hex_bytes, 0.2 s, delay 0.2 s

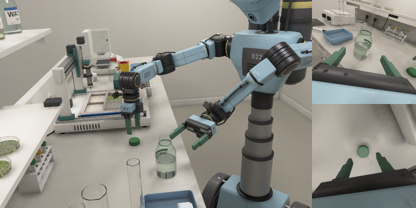R -122 533 1106, 0 100 0, 37 0 93, 69. L 74 512 933, -74 25 -63, -64 1 76, 104. Camera 1459, -2 36 93, 100 5 0

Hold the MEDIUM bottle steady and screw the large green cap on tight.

8028028008008008015E78008018067FF8008000DF
